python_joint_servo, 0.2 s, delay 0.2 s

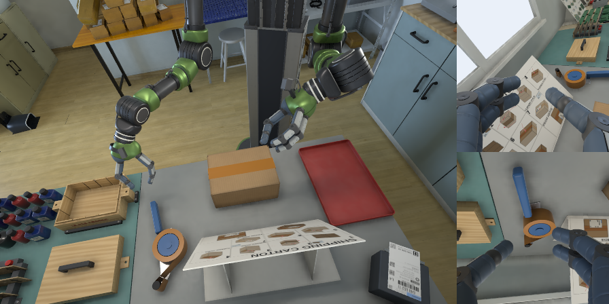R joints 8 9 89 -8 -49 -121, 656 -250 976, 42 38 -83, -64 77 3, 46, tips 0 -32 145, 12 31 146, -12 31 147. L joints 13 -9 130 56 -96 24, 530 153 1177, 88 -35 -33, -47 -77 -43, 30, tips 0 24 145, 12 -23 146, -12 -23 147. Torso joints 776. Base. Camera 885 228 1611, -53 -30 -79, -36 93 -11
right.servo_j([0.133, 0.155, 1.556, -0.144, -0.860, -2.118])
right.gripper.move(0.046)
right.move_thumb(0.000, -0.032, 0.145)
right.move_index(0.012, 0.031, 0.146)
right.move_middle(-0.012, 0.031, 0.147)
left.servo_j([0.224, -0.159, 2.260, 0.979, -1.673, 0.420])
left.gripper.move(0.030)
left.move_thumb(0.000, 0.024, 0.145)
left.move_index(0.012, -0.023, 0.146)
left.move_middle(-0.012, -0.023, 0.147)
torso.move(0.776)
base.move(0.000, 0.000, 0.000)

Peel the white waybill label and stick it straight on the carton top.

right.servo_j([0.133, 0.154, 1.558, -0.144, -0.860, -2.118])
left.servo_j([0.423, 0.026, 2.129, 0.839, -1.863, 0.171])
